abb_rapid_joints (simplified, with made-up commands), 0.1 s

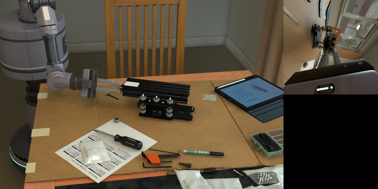R joints 77 80 80 96 94 -127, 381 -576 102, 92 -39 0, 17 39 90, 17. Torso joints 143. Camera 268 -1878 830, 14 85 -50, 99 -15 1
MoveAbsJ [76.8,80.3,79.7,96.4,93.6,-126.9], v10, fine, tool0;
g_MoveTo 17.4;
Set_torso [143.2];

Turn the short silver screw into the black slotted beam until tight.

MoveAbsJ [76.9,80.9,78.8,95.7,94.4,-150.7], v40, fine, tool0;
